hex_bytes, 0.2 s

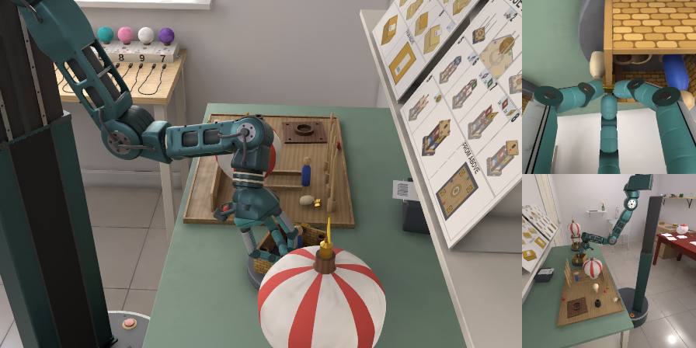R 52 747 862, 50 83 -24, 75 -28 60, 7, tips 0 -15 151, 12 7 151, -6 3 148. Base. Camera 838, 0 54 84, 100 -1 0

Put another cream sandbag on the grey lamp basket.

7DC80F7CB800800800FFF8008117FD7E77F47F58157F87F4800800800
